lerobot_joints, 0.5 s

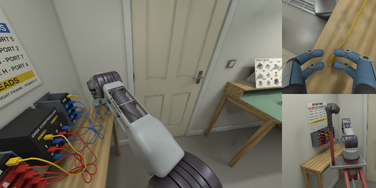R joints 3 68 50 1 90 -88, 919 -29 858, -47 4 -88, 8 100 0, 23, tips 18 -20 131, 18 19 131, -18 19 131, -18 -20 130. Torso joints 419. Base. Camera 277 132 1414, 65 -56 -51, -65 -76 0
{"j1.pos": 2.9, "j2.pos": 68.2, "j3.pos": 49.6, "j4.pos": 0.8, "j5.pos": 90.4, "j6.pos": -88.3, "grip.pos": 19, "thumb_x.pos": 18.5, "thumb_y.pos": -19.9, "thumb_z.pos": 130.8, "index_x.pos": 18.4, "index_y.pos": 19.5, "index_z.pos": 130.6, "middle_x.pos": -18.4, "middle_y.pos": 19.4, "middle_z.pos": 130.5, "ring_x.pos": -18.4, "ring_y.pos": -19.7, "ring_z.pos": 130.5, "t1.pos": 418.9, "forward.pos": 0.0, "left.pos": 0.0, "turn_left.pos": 0.0}

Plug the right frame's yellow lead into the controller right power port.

{"j1.pos": 2.7, "j2.pos": 64.0, "j3.pos": 58.6, "j4.pos": 1.0, "j5.pos": 81.2, "j6.pos": -88.3, "grip.pos": 18, "thumb_x.pos": 18.5, "thumb_y.pos": -19.5, "thumb_z.pos": 130.9, "index_x.pos": 18.4, "index_y.pos": 19.3, "index_z.pos": 130.5, "middle_x.pos": -18.4, "middle_y.pos": 19.4, "middle_z.pos": 130.6, "ring_x.pos": -18.4, "ring_y.pos": -19.7, "ring_z.pos": 130.6, "t1.pos": 418.9, "forward.pos": 0.0, "left.pos": 0.1, "turn_left.pos": 0.0}
